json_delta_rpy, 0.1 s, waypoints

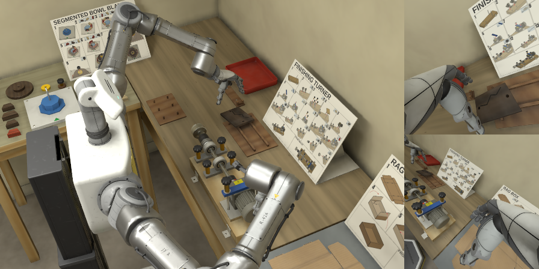R 476 -262 303, -22 12 -97, 89 43 -14, 89, tips 10 -2 134, 25 104 136, 6 104 135, -12 104 131. L 591 479 120, 3 -4 -100, -92 -40 -1, 104, tips 9 10 133, 25 -109 136, 7 -113 136, -11 -43 71. Base. Camera 122 -1222 1492, 14 73 -66, 96 -26 -9

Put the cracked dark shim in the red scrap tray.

{"right": {"position": {"x": 0.4, "y": 0.8, "z": -0.4}, "rotation": {"roll": 0.2, "pitch": 0.0, "yaw": 0.0}, "grip": 0.87, "thumb": {"thumb_x": -0.1, "thumb_y": -1.6, "thumb_z": 0.0}, "middle": {"middle_x": -0.1, "middle_y": 0.9, "middle_z": -0.7}, "ring": {"ring_x": -0.2, "ring_y": 0.5, "ring_z": 0.0}}, "left": {"position": {"x": 0.0, "y": 0.0, "z": -30.0}, "rotation": {"roll": -4.0, "pitch": -1.7, "yaw": -5.5}, "thumb": {"thumb_x": 0.3, "thumb_y": 0.3, "thumb_z": 0.0}, "index": {"index_x": 0.2, "index_y": -2.7, "index_z": -1.0}, "middle": {"middle_x": 0.0, "middle_y": -0.2, "middle_z": 0.0}, "ring": {"ring_x": 0.0, "ring_y": 0.0, "ring_z": 0.1}}, "base": {"forward": -0.5, "left": -0.1, "turn_left": 0.0}}
